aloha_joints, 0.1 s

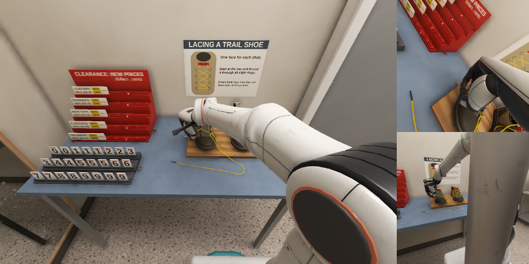R joints -19 -1 115 1 21 -23, 623 215 87, 21 -2 -98, 86 48 17, 0, tips 24 57 155, 27 74 157, 9 62 97, -14 59 86, -31 57 78. Torso joints 309. Base. Camera 27 158 587, 78 1 -63, 2 -100 0
[-0.328, -0.010, 2.001, 0.021, 0.374, -0.404, 0.00, 0.024, 0.057, 0.155, 0.027, 0.074, 0.157, 0.009, 0.062, 0.097, -0.014, 0.059, 0.086, -0.031, 0.057, 0.078, 0.309, 0.000, 0.000, 0.000]

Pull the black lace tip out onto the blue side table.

[-0.299, 0.001, 1.973, 0.235, 0.477, -0.734, 0.00, 0.025, 0.060, 0.153, 0.027, 0.071, 0.155, 0.009, 0.062, 0.097, -0.014, 0.059, 0.085, -0.030, 0.057, 0.078, 0.309, 0.000, 0.000, 0.000]
